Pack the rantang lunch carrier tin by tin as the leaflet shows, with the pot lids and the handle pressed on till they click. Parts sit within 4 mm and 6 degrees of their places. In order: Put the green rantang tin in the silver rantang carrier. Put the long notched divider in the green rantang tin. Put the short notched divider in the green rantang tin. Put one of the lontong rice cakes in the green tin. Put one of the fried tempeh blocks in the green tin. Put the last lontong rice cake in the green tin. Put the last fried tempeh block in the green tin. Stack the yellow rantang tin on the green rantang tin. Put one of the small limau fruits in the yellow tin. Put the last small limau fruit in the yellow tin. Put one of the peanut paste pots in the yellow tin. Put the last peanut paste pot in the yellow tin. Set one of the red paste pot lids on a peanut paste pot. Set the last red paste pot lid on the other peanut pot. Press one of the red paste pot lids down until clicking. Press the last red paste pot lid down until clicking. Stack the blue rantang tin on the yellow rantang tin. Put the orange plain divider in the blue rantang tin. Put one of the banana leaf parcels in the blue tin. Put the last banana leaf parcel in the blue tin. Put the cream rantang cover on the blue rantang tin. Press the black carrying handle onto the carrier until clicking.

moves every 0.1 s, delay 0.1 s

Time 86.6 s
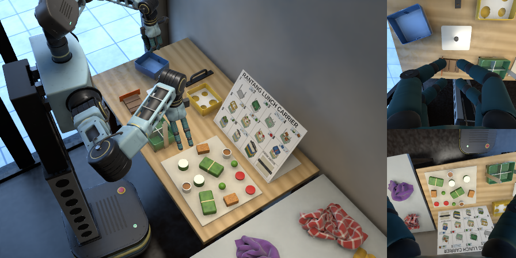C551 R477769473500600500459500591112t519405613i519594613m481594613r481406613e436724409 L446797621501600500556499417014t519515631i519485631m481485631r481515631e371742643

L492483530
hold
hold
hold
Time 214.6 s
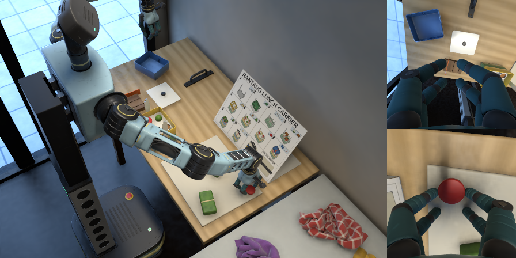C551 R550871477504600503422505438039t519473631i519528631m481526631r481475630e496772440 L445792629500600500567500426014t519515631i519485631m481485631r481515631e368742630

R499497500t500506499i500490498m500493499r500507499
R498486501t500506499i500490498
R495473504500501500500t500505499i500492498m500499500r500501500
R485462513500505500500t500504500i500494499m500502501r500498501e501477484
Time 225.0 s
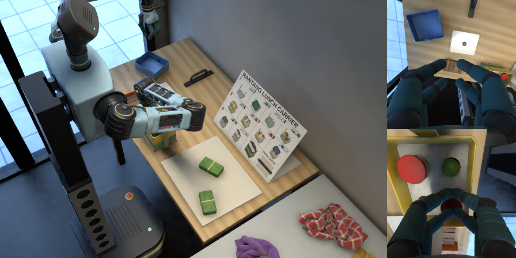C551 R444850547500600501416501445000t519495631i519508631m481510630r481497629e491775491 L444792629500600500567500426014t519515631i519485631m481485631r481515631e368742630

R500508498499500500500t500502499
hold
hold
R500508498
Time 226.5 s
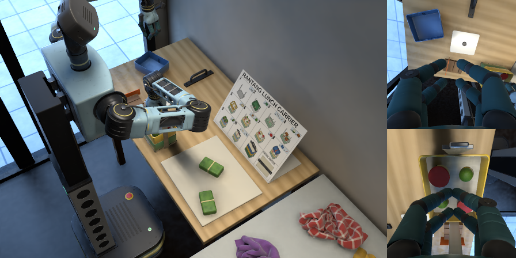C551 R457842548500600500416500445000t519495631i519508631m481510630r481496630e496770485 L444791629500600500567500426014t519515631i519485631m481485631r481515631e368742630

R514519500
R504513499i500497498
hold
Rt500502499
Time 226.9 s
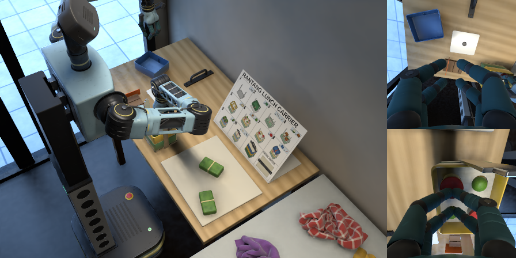C551 R460848549500600500416500445000t519495631i519508631m481510630r481496630e496771484 L444792629500600500567500426014t519515631i519485631m481485631r481515631e368742630

hold
hold
R499501499
R499503499
R499506499
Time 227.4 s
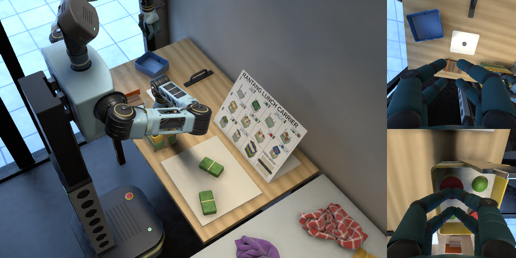C551 R460848549500600500416500445000t519495631i519508630m481510630r481496630e496771484 L445792629500600500567500426014t519515631i519485631m481485631r481515631e368742630

R500507499
R500508498
R500508498
R500509498t500504498i500491497m500493498r500506497
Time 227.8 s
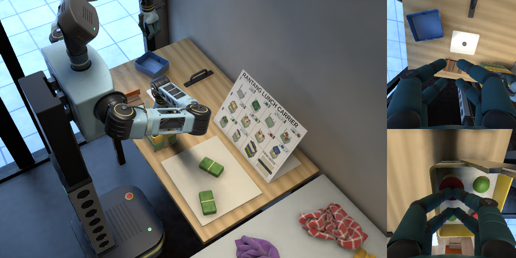C551 R460849549500600500416500445000t519496630i519508630m481510630r481496630e495772484 L444792629500600500567500426014t519515631i519485631m481485631r481515631e368742630

R500509498t500507497i500487495m500489496r500510495
Rm500490496
hold
hold
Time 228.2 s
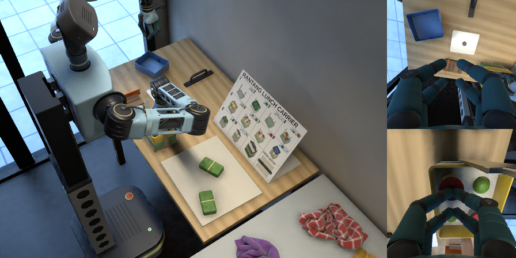C551 R460850549501600499416500445000t519496630i519507630m481509630r481497630e495772485 L444792629500600500567500426014t519515631i519485631m481485631r481515631e368742630

R500508498t500507497
Ri500487495
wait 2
R503488497 L499510505500491500500t500512500i500488500m500488500r500512500
R506468495 L498522512500481500500t500524500i500476500m500476500r500524500
R515449491t500508497 L496535519500470500500t500534500i500466500m500465500r500535500
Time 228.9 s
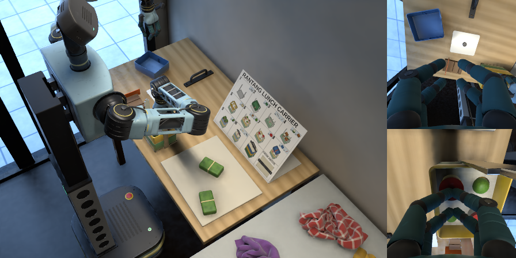C551 R461847548500600499416500445000t519496630i519507630m481509630r481497630e496771484 L444795631500600500573500432033t519525631i519476632m481476632r481524631e368743630

R523441486 L494541522500464500500t500538500i500461499m500461499r500539500
R530444477 L493544524501461500500t500539494i500459494m500459493r500541494
R535448471 L494546525501460500500t500530492i500467491m500467491r500533491
R538453465 L495547525501460500500m500479492r500521492
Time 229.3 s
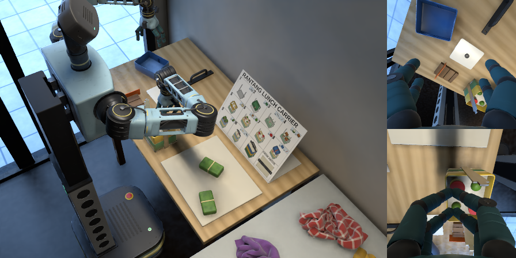C551 R470828542500600501416501445000t519496630i519507630m481509630r481497630e501761473 L442809639500600499595500470112t519571628i519432629m481432628r481568629e367747630

R540456462 L495548525501460500500t500507496i500490495
R540457461t500505498i500491497m500495498r500505498 L494549525501460500500
R540458460t500502499i500496498m500500499r500500499 L493549525501461499500e509511500
R539459459t500501499 L493550526501461499500
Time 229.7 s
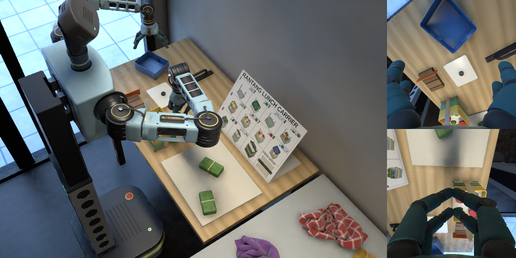C551 R484813530500600501416501445000t519496631i519508631m481509630r481497630e503753455 L441826648499600499599501517112t519578624i519422624m481422624r481578624e369752630

R540459458i500496498 L494550526501460499500
R540459458i500496498 L494551526501460500500
R540460459r500502500 L495551525501461500500
R536464463m500498500e488487467 L495547523502464500500
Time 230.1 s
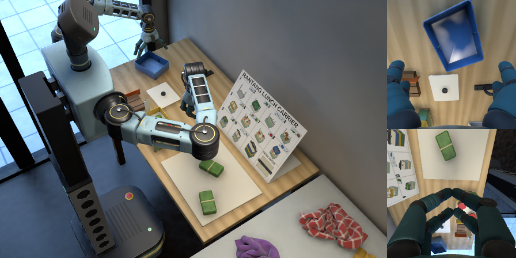C551 R497799516500600501416501445000t519495630i519508630m481510629r481496629e500748439 L439844657499600499581501559112t519578624i519422624m481422624r481578624e375757629

R530469468e490489476 L496540520502469499500
R519479478e493492485 L496526513502480499500
R509489488499500500500r500502499 L498512506501490499500
L499503501
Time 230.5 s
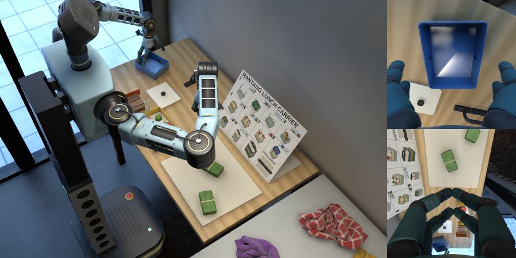C551 R505791508500600501416500445000t519495630i519508630m481510630r481496630e497745432 L438855663500600500561501579112t519578624i519422624m481422624r481578624e380763628

hold
hold
Rt500502499i500497498
hold
hold
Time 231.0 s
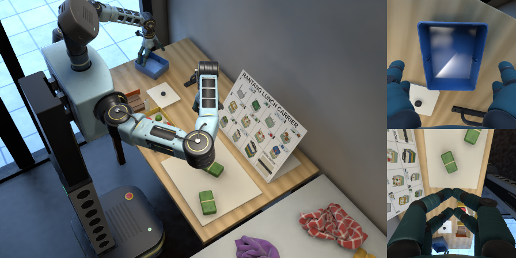C551 R505791508500600500416500445000t519495630i519508630m481510630r481496630e497745432 L438855663500600500560500580112t519578624i519422624m481422624r481578624e380763628

Ri500497499 L500499498
hold
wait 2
L499507500500501500500
L499515501
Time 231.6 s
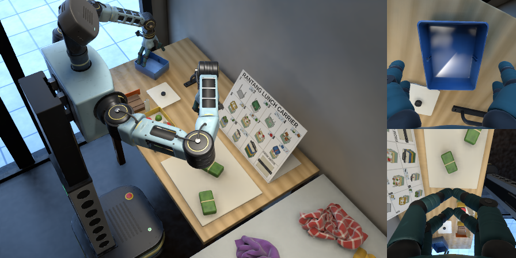C551 R505791508500600500416500445000t519495630i519508630m481510630r481496630e497745432 L438855663500600500560500580112t519578624i519422624m481422624r481578624e380763628

L498521501
L499521500
L499519499501501500500
L499515498
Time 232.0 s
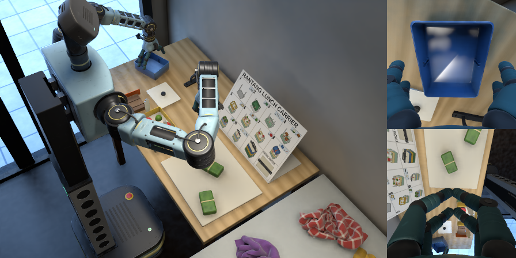C551 R506791508500600500416500445000t519495630i519508630m481510630r481496630e497745432 L438861663500600499561501579112t519578624i519422624m481422624r481578624e384767626

L499508499
hold
hold
hold
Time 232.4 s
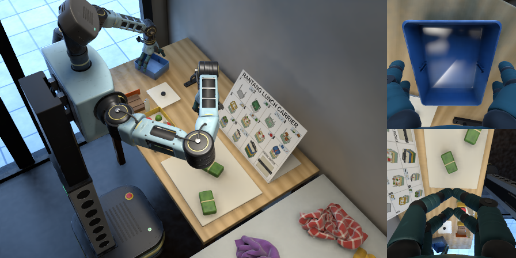C551 R505791508500600500416500445000t519495630i519508630m481510630r481496630e497745432 L438865663500600500562500579112t519578624i519422624m481422624r481578624e385769625

Lt500488507i500512507m500512507r500487507
hold
Lt500489506i500512506m500512506r500487506
Lt500499501i500504502m500504502r500497502
Lt500490503i500517505m500517505r500484505
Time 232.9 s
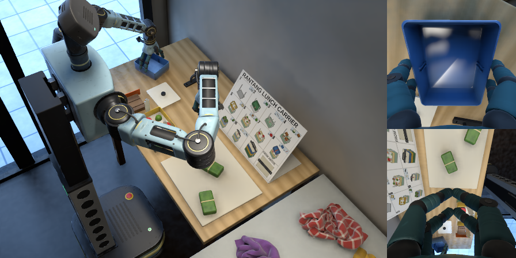C551 R505791508500600500416500445000t519495630i519508630m481510630r481496630e497745432 L438864663500600500562500579112t519567630i519433630m481433630r481567630e385769625

Lt500478505i500534506m500534506r500466506
Lt500470506i500546505m500546505r500453505
Lt500472505i500544504m500544504r500455504
L499494498t500475505i500541505m500541505r500459505
L500481496t500477505i500538505m500538505r500462505
Ri500496498 L501466488500501501500t500479504i500535505m500535505r500465505
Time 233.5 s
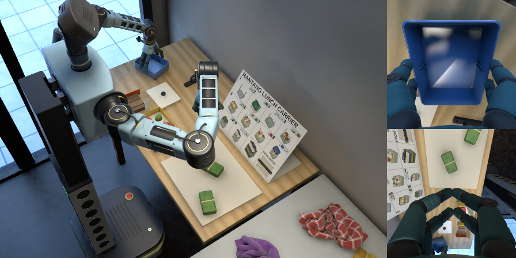C551 R506791508500600500416500445000t519495630i519508630m481510630r481496630e497745432 L438863663500600500562500579112t519565630i519434630m481434630r481566630e383767626

L502455475501502501500t500481504i500533505m500533505r500468505
L504452461501503501500i500531506m500531506r500469506
Ri500496499 L505454450501503501500t500483505i500529506m500529506r500471506
L507458444500504501500t500485504i500526505m500526505r500474505
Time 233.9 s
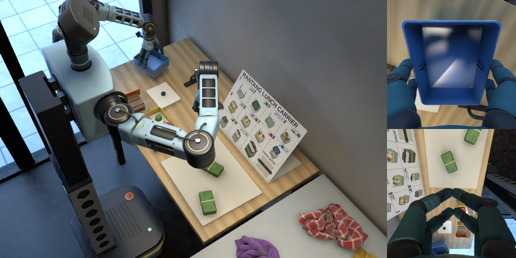C551 R505791508500600500416500445000t519495630i519508630m481510630r481496630e497745432 L439848652499600502564499577112t519566630i519434630m481434630r481566630e375758629

R500500499 L507462441499504501500t500486504i500525505m500525505r500476505
L507465440499505501500t500485504r500475505
L507466439500505501500e501488501
L507467439500505501500e506487501
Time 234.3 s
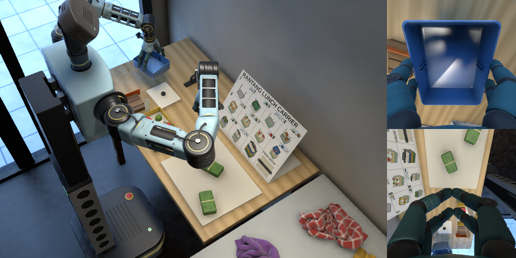C551 R506791508500600500416500445000t519495630i519508630m481510630r481496630e497745432 L442836632498600503568499573112t519566630i519434630m481434630r481566630e371754630

L508467438500504501500
L508469438500504502500
L508469438500505502500t500486504i500524505m500524505r500476505
L508469438500505501500
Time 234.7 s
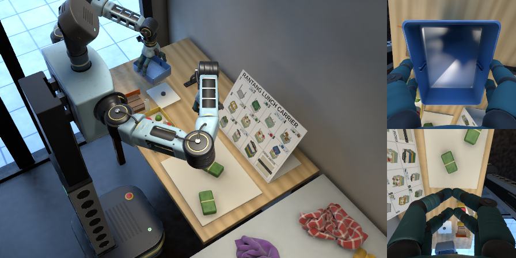C551 R506791508500600500416500445000t519495630i519508630m481510630r481496630e497745432 L445825612497600504571499570112t519566630i519434630m481434630r481566630e375750630

L507470437500505501500
L507470436500505501500
L507472436499505501500i500523505m500523505r500477505
L507473436499505501500
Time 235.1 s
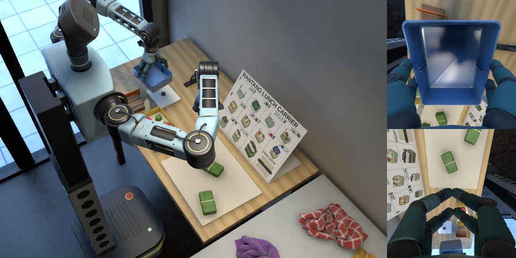C551 R506791508500600500416500445000t519495630i519508630m481510630r481496630e497745432 L448816591497600505575499566112t519566630i519434630m481434630r481566630e386748628

L507475435499505500500e544488486
L506478434500506500500
L505481433500507500500
L505487433499507500500t500487504i500522505m500522505r500478505
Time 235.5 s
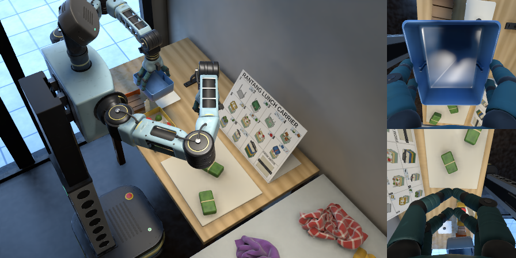C551 R506791508500600500416500445000t519495630i519508630m481510630r481496630e497745432 L450808569497600506579499561112t519566630i519433630m481434630r481566630e402744622

L505495433499506500500
L504507442499505500500
L502521460501504501500t500486504i500523505m500523505r500477505
Ri500497498 L500524478
